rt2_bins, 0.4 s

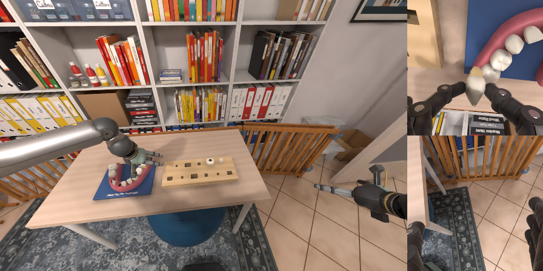R 356 -529 962, 67 -14 -73, -15 -99 5, 126, tips 0 -75 145, 23 74 147, 0 74 147, -23 74 147. L 590 266 882, 38 3 -92, -9 100 0, 20, tips 0 20 145, 23 -87 141, 0 -18 146, -23 -87 140. Base. Camera 137 -7 1442, 75 -5 -66, -7 -100 0

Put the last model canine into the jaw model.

0 128 128 128 128 128 128 0 128 128 128 128 128 128 128 128 128 128 128 128 119 174 128 129 127 185 244 128 128 128 128 128 128 128 128 128 128 128 128 128 128 128
